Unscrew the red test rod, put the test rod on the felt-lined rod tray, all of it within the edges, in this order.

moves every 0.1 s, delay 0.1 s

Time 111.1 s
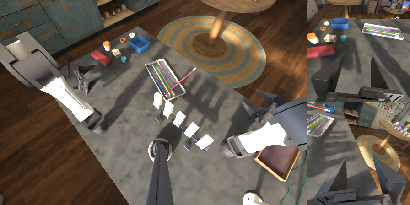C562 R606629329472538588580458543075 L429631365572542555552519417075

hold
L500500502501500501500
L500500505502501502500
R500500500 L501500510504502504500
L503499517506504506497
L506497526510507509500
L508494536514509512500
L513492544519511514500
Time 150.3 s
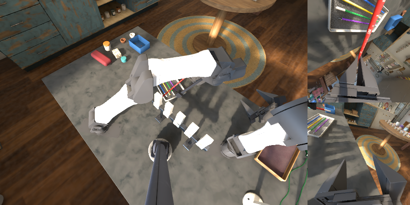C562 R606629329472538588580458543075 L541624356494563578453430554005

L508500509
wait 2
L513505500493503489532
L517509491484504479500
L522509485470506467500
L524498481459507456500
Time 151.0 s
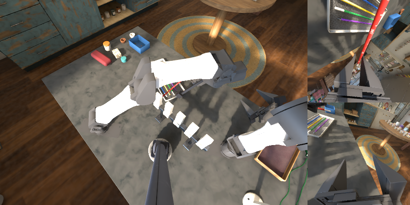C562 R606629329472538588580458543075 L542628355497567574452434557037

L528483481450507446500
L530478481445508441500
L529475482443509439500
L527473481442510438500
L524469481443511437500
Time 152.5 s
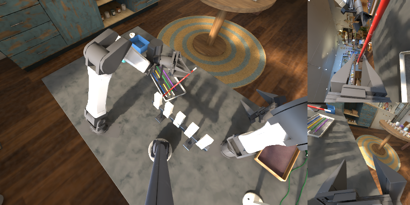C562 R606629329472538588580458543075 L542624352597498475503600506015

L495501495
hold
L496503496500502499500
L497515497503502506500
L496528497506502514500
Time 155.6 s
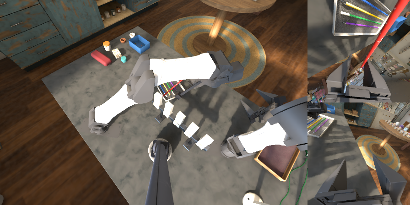C562 R606629329472538588580458543075 L542629354502572570448441562037

L528479481444508441500
L527476482443509439500
L526473482442510438500
L525468482443511437500
L523462483445511436500
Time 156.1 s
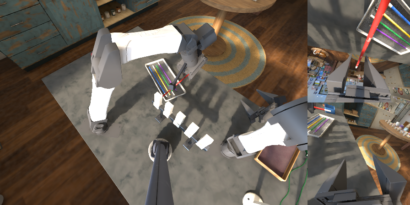C562 R606629329472538588580458543075 L542626354551583521436521574037

L517455487447511435500
L511450490450511435500
L502448490454511438500
L494451488459512443500
L490462486465511452500
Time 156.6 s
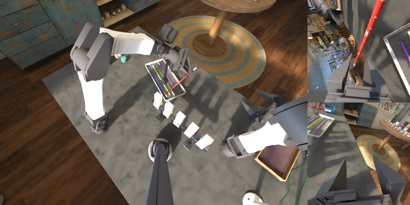C562 R606629329472538588580458543075 L544623354592535484473589537037

L488480485470510462489
L489497487475507475500
L491504490482505485467
L493499493490503490500
L495501495495503495500
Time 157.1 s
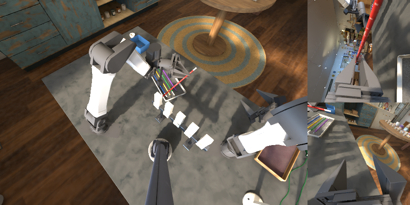C562 R606629329472538588580458543075 L542623352597494475507600504005

hold
L496503496500502499500
L497515496503502506500
L496527496506502514500
L492538494512502525500
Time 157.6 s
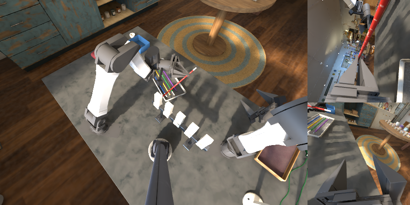C562 R606629329472538588580458543075 L542623352596492475509600500005

L486547492520503537500
L478549492529504548500
L470549493538504558500
L465544498546503565500
L461538505552500570500
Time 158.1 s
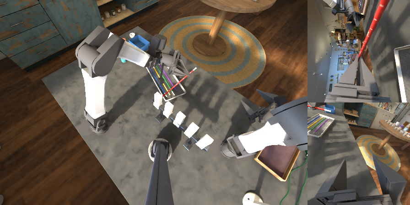C562 R606629329472538588580458543075 L543623352593528478480593530005

L459530511557498572500
L457522515559496572500
L456514517560495571500
L457507519559495570500
L460500520558495568500
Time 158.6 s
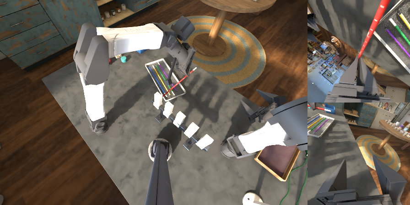C562 R606629329472538588580458543075 L543624354558580519437529572005

L465493520558496566500
L474490518554497561500
L483489516549499554500
L494492515539500542500
L503496513528501528500
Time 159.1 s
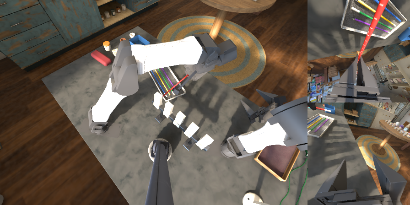C562 R606629329472538588580458543075 L541625355505574567443447563005

L507498512516502514500
L510499510507502503500
L510500510503503498500
hold
L511500510
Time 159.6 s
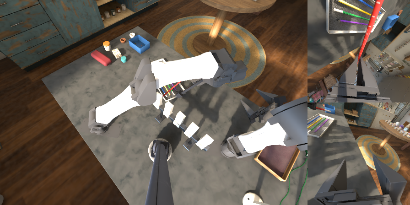C562 R606629329472538588580458543075 L541624356494563577453430554005

hold
hold
L514505500494504489532
L518508491486505480500
L522508485472506468500
L525497480460507456500
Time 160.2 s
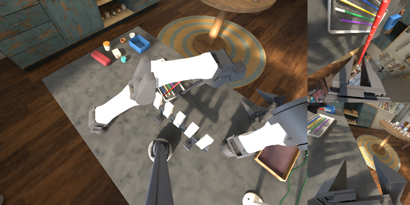C562 R606629329472538588580458543075 L541628355497567574452434558037

L528483480450507445500
L528478480444508441500
L528474482442509439500
L527472482442510437500
L524469482443511437500
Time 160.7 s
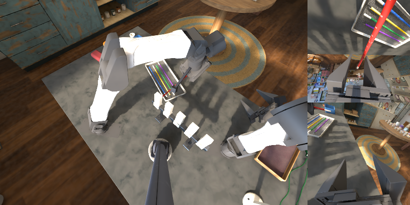C562 R606629329472538588580458543075 L542626354541585532434503575037

L521463483445511436500
L517456487447512435500
L511449491450512435500
L503448490454512438500
L494451487459512443500
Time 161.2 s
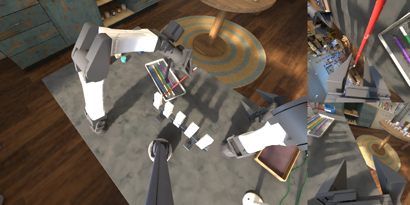C562 R606629329472538588580458543075 L544625354587548488463580547037

L490464485464511452500
L488482485469510463489
L489497487475508475500
L492503491482505485474
L494498494
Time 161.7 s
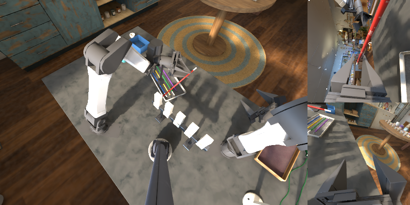C562 R606629329472538588580458543075 L542624352597498474503600506015

hold
hold
L496503496500502499500
L496514497503502506500
L496527497506502514500
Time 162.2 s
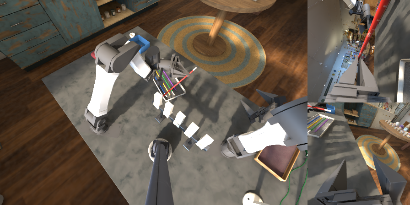C562 R606629329472538588580458543075 L542622352596491474509600500005

L492538495512502525500
L485546492520502537500
L478549492529503548500
L469549492538504558500
L464544498546503565500
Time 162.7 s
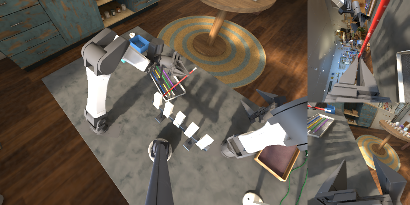C562 R606629329472538588580458543075 L543623352596517476488597521005

L460537505552501570500
L458530511556498572500
L456521515558497572500
L456513517559496571500
L456506519559495570500
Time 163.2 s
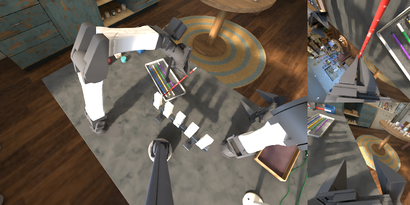C562 R606629329472538588580458543075 L543624353567574508442546567005

L459499519559495568500
L464493519558496566500
L473490518555497561500
L482489516549499554500
L492492514539500542500
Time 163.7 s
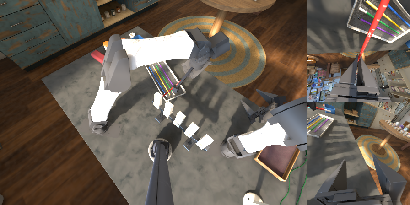C562 R606629329472538588580458543075 L542625355514579560438460567005

L501496513527501528500
L506498511515502514500
L508499510506502504500
L509499510
hold
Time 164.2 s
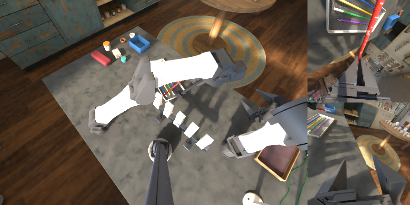C562 R606629329472538588580458543075 L541624356494563577453430554005

hold
L513504500494504490532
L517508491486505480500
L519508484472506469500
L522498479459507458500
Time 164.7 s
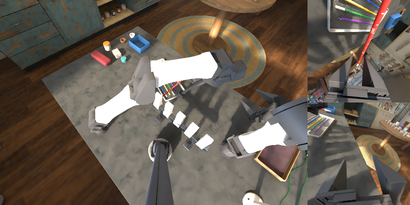C562 R606629329472538588580458543075 L542628355498567574452434558037

L528483480450507446500
L529477480444508441500
L527474482442509438500
L525472482442509437500
L524468482443510437500
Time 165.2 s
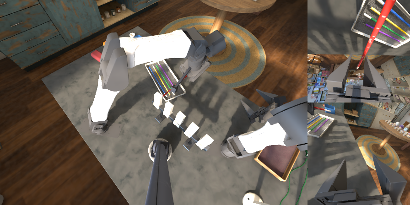C562 R606629329472538588580458543075 L542626354541586532435503576037

L522462483445511436500
L518455487447512435500
L511449490450512435500
L502449489454512438500
L494452487459512443500
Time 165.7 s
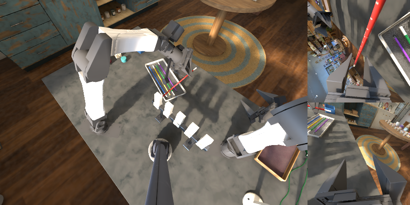C562 R606629329472538588580458543075 L544625354587548487463580547037

L490464486465511452500
L489480486469510462489
L489497488475507475500
L492504491482505485470
L493499494490503490500
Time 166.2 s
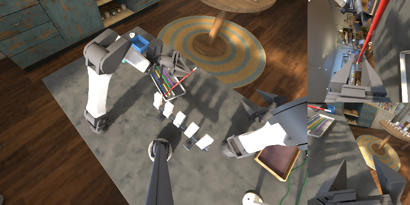C562 R606629329472538588580458543075 L542624352597498475504600506015

L495501496
hold
L496503496500502499500
L496515497503502506500
L496528497506502514500
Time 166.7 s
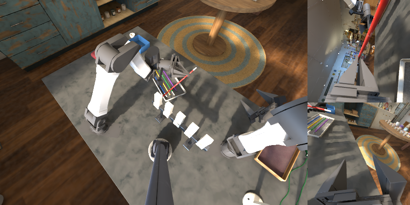C562 R606629329472538588580458543075 L542622352596491475509600500005

L492538495513502526500
L486547492520503537500
L478549491529503548500
L470549492538504558500
L465544498546503565500
